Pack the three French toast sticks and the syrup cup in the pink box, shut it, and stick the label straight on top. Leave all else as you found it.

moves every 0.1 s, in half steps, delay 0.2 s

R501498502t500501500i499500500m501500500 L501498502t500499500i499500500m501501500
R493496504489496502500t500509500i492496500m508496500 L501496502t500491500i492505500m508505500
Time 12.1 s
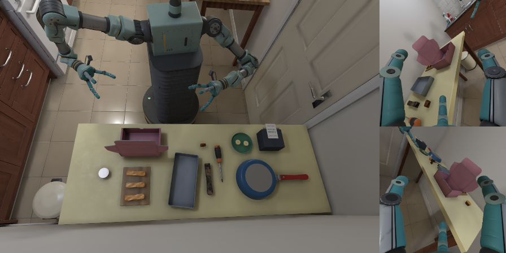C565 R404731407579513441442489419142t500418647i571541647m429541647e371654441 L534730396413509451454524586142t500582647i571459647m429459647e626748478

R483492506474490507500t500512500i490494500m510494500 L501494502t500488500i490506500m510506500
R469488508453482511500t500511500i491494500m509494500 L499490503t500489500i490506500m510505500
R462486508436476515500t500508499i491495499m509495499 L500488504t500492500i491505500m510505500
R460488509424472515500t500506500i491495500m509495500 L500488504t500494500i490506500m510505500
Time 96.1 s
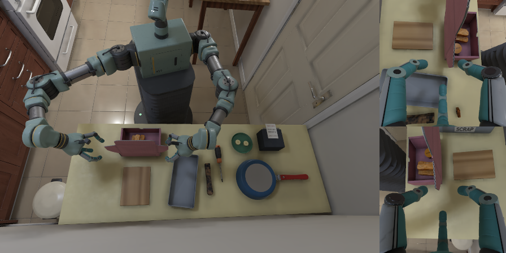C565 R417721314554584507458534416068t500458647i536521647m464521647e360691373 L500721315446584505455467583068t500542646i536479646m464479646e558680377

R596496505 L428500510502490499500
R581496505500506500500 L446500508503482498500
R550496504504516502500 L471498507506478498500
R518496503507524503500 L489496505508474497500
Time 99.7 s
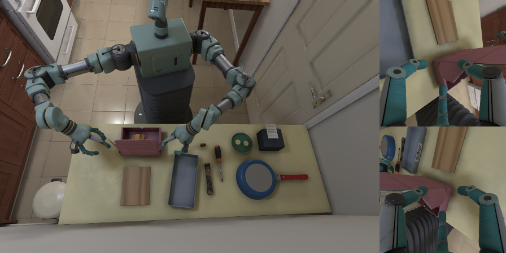C565 R421723319558579482424561523068t500458647i536521647m463520647e351695388 L498723322443579478426439472068t500542646i536479646m464479647e581683386

R494500499503522493500 L510498501503480508500
R487500494505534490500t500506500m505498500 L515500497505466511500m504502500
R483500492509542487500t500502499m502499499 L518502495509458513500t500496500i496502500m504502500
R482502490510546486500t500509497i490494497m510494497 L518504495509454513500i496502499m505503499
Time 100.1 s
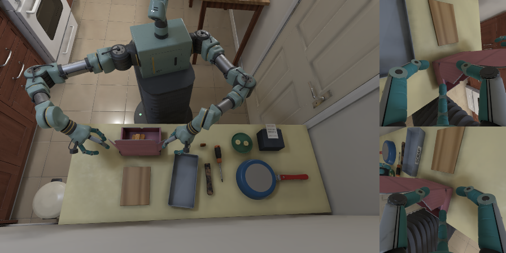C565 R420723319559578477429563531059t500463647i532519647m467519647e350695390 L500723322443578474431437464060t500538646i533481646m467481647e583684387

R484502489510546486500t500502500i497499500m502499500 L520502494508452516500t500486496i483510494m517510494
R490502492509544487500t500506499i493496498m507496498 L514502496507454515500t500496499i495503499m506503499
R501500497507540488500t500497501i503502501m498501501 L505500497507456515500t500488497i485508495m515508495
R518500510505528492500m498501501 L487500506505470511500t500506502i507496503m492495503
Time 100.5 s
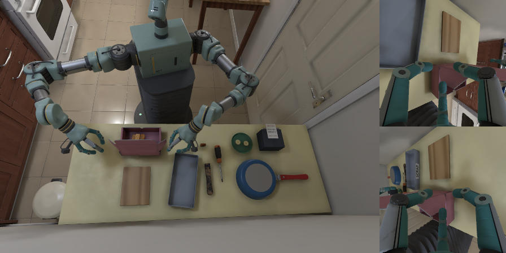C565 R417724316557574466446566553047t500468646i527516646m473516646e347695395 L503724320445574461450434443036t500528644i522487643m478488644e587686390

R535498525502510496500t500497501 L465496520502486506500t500506502
R552496536501496497500 L448498531501502502500
R560496535499488498500 L437496531500512500500
R564498530500484500500m499500500 L435498525499516498500
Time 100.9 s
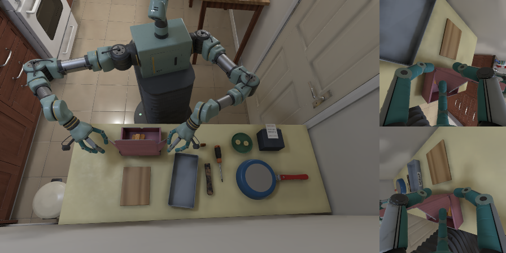C565 R423724320557573462454566559051t500466647i529517646m472517647e347695397 L497724323447573457460434437049t500533646i528484646m473483646e586685389

R562500527498480501500 L435500520499520498500
R551504527495478503500 L449506521496522498500m497501500
R532510532491476504500m497500500 L466510529493524497500
R517514534489474505500 L481514534490524495500m496501501
